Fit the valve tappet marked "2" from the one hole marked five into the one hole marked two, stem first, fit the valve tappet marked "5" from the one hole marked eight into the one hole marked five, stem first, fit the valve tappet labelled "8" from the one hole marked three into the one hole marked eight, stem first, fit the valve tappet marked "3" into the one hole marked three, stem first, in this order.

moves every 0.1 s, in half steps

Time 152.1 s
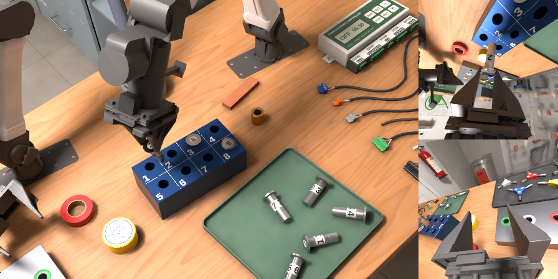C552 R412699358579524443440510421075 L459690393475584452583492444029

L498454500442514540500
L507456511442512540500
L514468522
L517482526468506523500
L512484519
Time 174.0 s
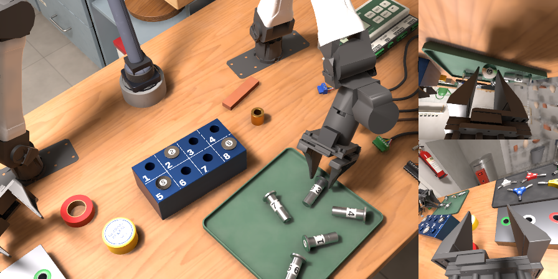C552 R412699358579524443440510421075 L538724393465577447575489434036

hold
L497518506504498500497
hold
L497518506506498501497
hold
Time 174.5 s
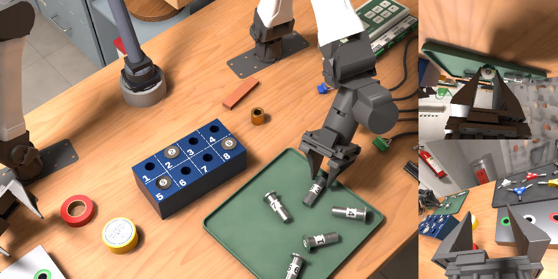C552 R412699358579524443440510421075 L538724392465577447575489434030

hold
L497516506506498501496
L497492506504498504509
L498448504499498508500
L494408501495498512500
L488374499492500515500
L489350487483500512500
L494352475477500508500
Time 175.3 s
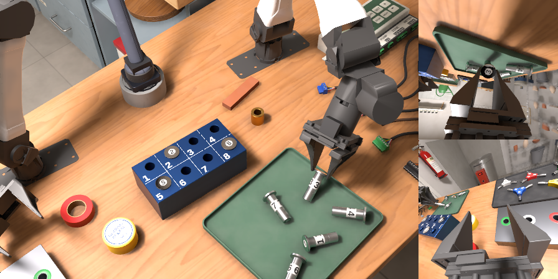C552 R412699358579524443440510421075 L538714392463576446575491435030

L496390479481500504509
L493442487490502503500
L492478495
L492492499
hold
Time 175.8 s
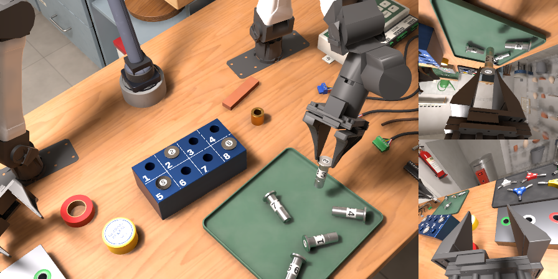C552 R412699358579524443440510421075 L538703390463572442575487436030

hold
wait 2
L477486514504494498490
L455478530512488497500
L430456539515482493500
L405428543513478489500
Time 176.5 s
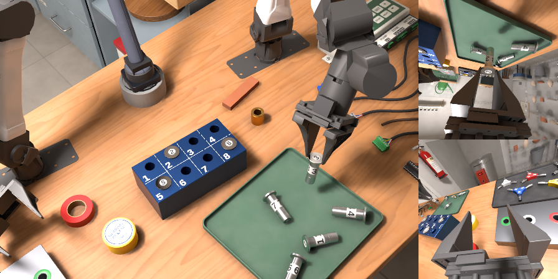C552 R412699358579524443440510421075 L531702392465576445576489436029

L395416546511478489500
L391422549511476489500
L386436553513474491500
L380450550513474491500
L375468548515476491500
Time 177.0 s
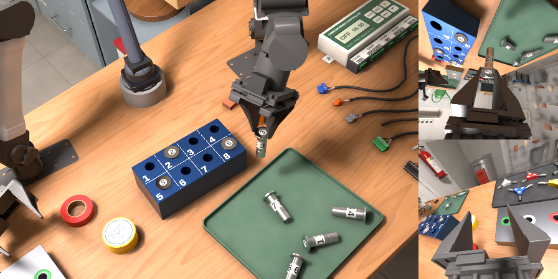C552 R412699358579524443440510421075 L507692400472582450578489439029

L373486542515478491500
L376494536511480493500
L380498530504484496500
L397500526498488502500
L415498522491494505500
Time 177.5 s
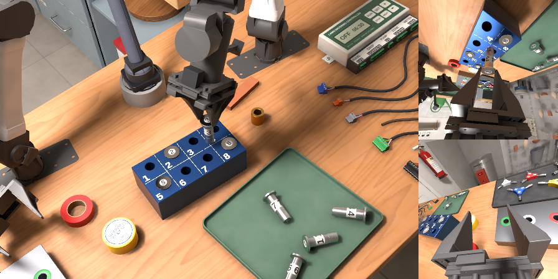C552 R412699358579524443440510421075 L483693409476586455579491439029

L440494516487496507500
L459498510489498507500
L477496508
L484490500491498505500
hold
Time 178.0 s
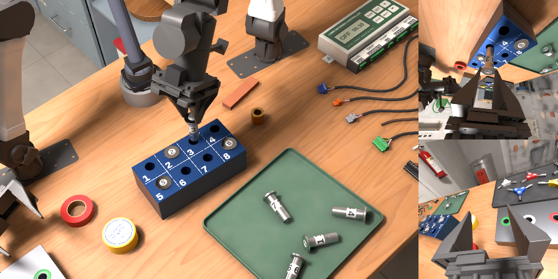C552 R412699358579524443440510421075 L476695412475585455579491439029

L493488493494500503500
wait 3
L489496491496500504500
L481504486497502506500
L481508486500502504500
L481514486
L487516489502502500500
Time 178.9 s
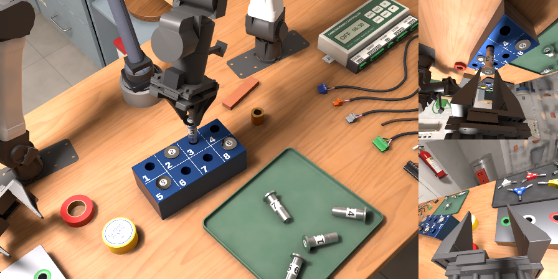C552 R412699358579524443440510421075 L475696411475586456578491438029

L491516493504500498500
L492518495504500496500
L494522497506500497500
L494520497
hold
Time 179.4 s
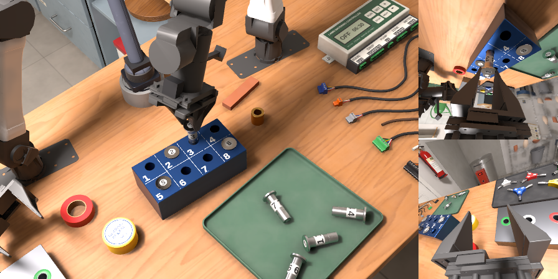C552 R412699358579524443440510421075 L475700411476588459578492438029

hold
hold
L491502489492498503500
L486504480483496508500
L486518478481496508500
L488532481
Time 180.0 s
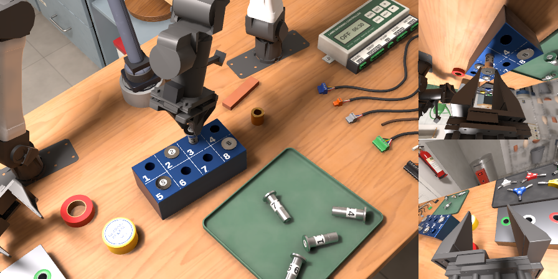C552 R412699358579524443440510421075 L475704411477588458578491439029

L491538487489498505500
L495540493496498502500
L496532496500500500500
L496524496502500498516
hold
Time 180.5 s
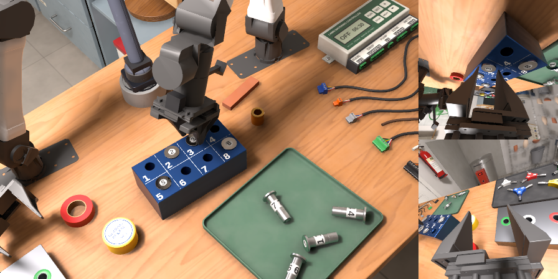C552 R412699358579524443440510421075 L475709411477588458579491439045

L498514498
hold
L500504500500500498530
L505476511
L514444523
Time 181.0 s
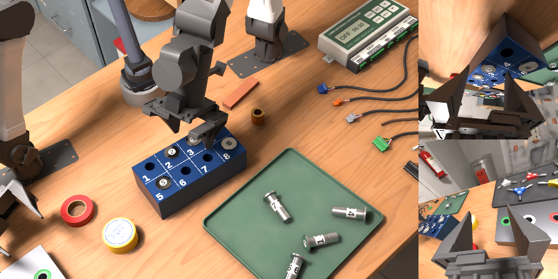C552 R412699358579524443440510421075 L475710411477588458579491439075

L530416545504500498500
L542390561502502500500
L553384574
L562398585
L562420587504502498500
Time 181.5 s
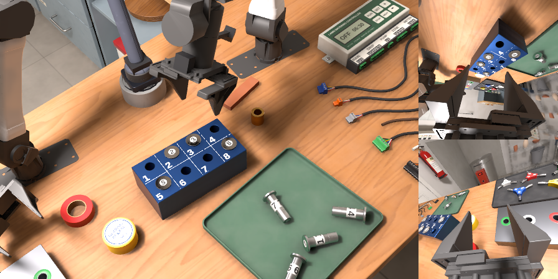C552 R412699358579524443440510421075 L480694419476587456579491439075

L555436576504502498500
L539448556500502500500
L525456535498502502500
L514468520496502504500
hold
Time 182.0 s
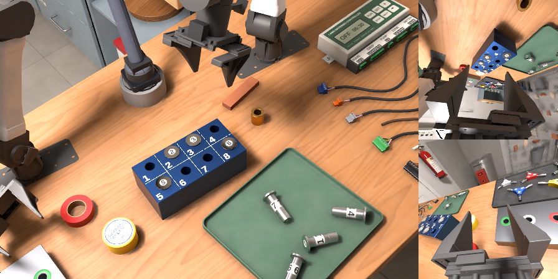C552 R412699358579524443440510421075 L487685429476586456579491439075

hold
hold
hold
L502490502
hold
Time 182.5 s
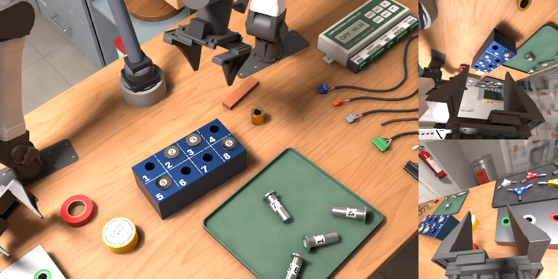C552 R412699358579524443440510421075 L488685429476586456579491439075

hold
hold
hold
hold
hold
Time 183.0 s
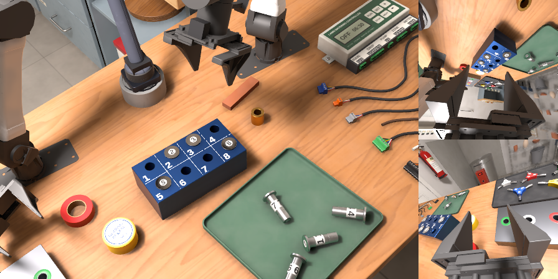C552 R412699358579524443440510421075 L488685429476586456579491439075

done
